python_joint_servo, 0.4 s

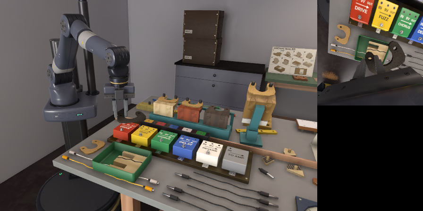R joints -30 49 51 0 80 35, 563 291 217, -1 0 -100, 9 100 0, 27. Torso joints 574. Base. Camera 1354 243 578, -90 23 -38, 24 97 1
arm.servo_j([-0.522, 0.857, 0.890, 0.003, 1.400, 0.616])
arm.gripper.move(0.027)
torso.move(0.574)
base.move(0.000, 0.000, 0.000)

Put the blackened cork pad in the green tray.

arm.servo_j([-0.493, 0.941, 0.895, 0.000, 1.316, 0.456])
arm.gripper.move(0.020)
